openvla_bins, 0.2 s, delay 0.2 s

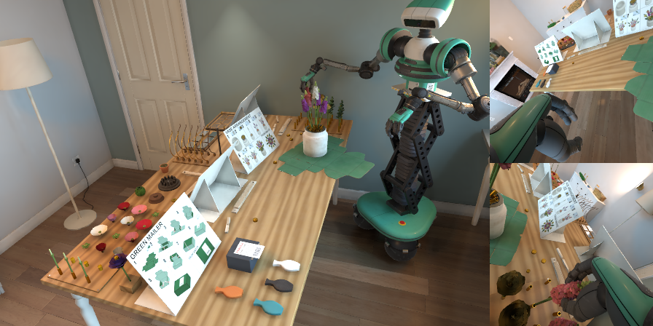R 448 -516 2575, 9 86 50, -93 25 -26, 23, tips 15 29 124, 24 66 125, 6 67 125, -10 42 57, -22 42 51. L 740 -146 1778, 9 86 50, 93 -25 26, 28, tips 15 -25 124, 24 -68 126, 6 -69 125, -10 -40 66, -21 -39 60. Base. Camera 1152, -9 -86 -50

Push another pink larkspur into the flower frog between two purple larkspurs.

117 108 103 128 127 129 22 128 128 128 128 128 128 128 128 128 128 128 128 128 128 128 128 128 128 128 128 128 75 128 128 128 128 128 128 128 128 128 128 128 128 128 128 128 128 128 128
